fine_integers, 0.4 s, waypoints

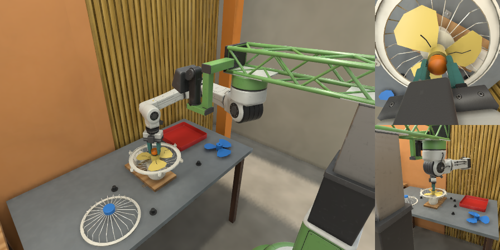R 719 213 190, 0 0 -100, 81 58 0, 37. Base. Camera -92 765 873, 62 -62 -48, -71 -71 -1
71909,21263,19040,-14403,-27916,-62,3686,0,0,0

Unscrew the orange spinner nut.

71940,21268,19202,-6874,-30638,-60,29,10,-2,-2
